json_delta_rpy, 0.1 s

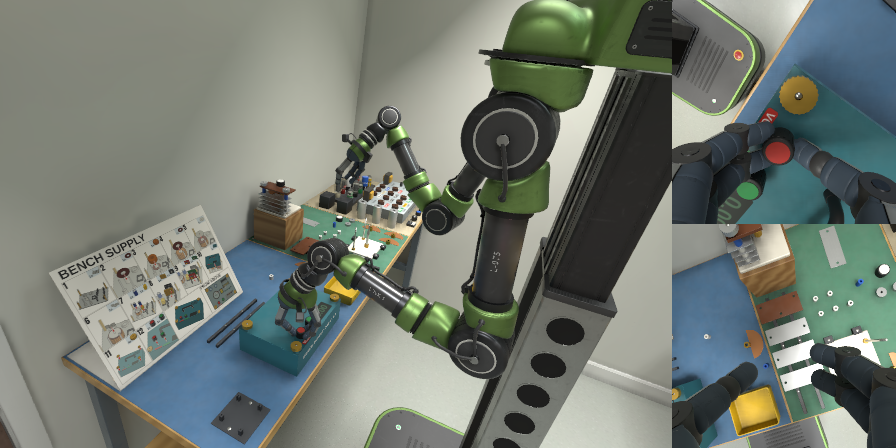R 533 -266 1123, 37 -4 -93, -26 -96 -6, 42, tips 0 -30 145, 12 29 147, -12 29 146. L 413 211 895, -5 -6 -100, 87 49 -7, 11, tips 0 13 142, 12 -16 145, -12 -14 146. Base. Camera 85 817 1556, 35 -82 -46, -90 -43 9

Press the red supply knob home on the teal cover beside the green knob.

{"left": {"position": {"x": 0.1, "y": 0.1, "z": 3.9}, "grip": 0.00}}
